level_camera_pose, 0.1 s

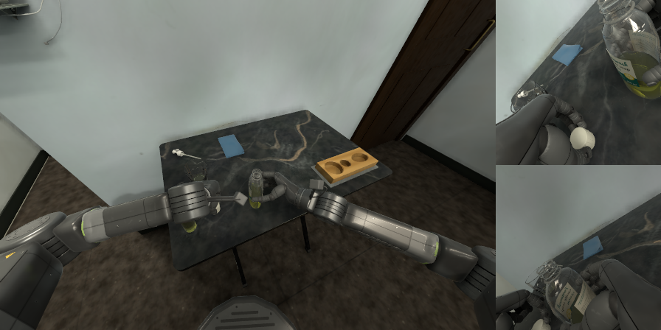R 26 442 315, -95 32 -5, -6 -2 100, 61, tips 16 9 124, 21 84 125, 4 86 126, -13 87 122, -28 81 109. L -104 485 280, 0 100 0, 5 0 -100, 25, tips 15 -25 124, 24 -64 126, 6 -65 125, -10 -40 61, -21 -39 55. Base. Head -3 37. Camera 510, 1 72 69, 100 -1 0
R506610329405532495494498600061t500500500i500500500m500500500r500500500l500500500 L474621320500600500505500400025t500500500i500500500m500500500r500500500l500500500 B500500500 E500500

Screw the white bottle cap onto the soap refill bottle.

R506611329405532495494498600047t501527496i500485499m500491499r500496500 L474618320500600500505500400010t502478494i498511497m500511496r500500498l500500499
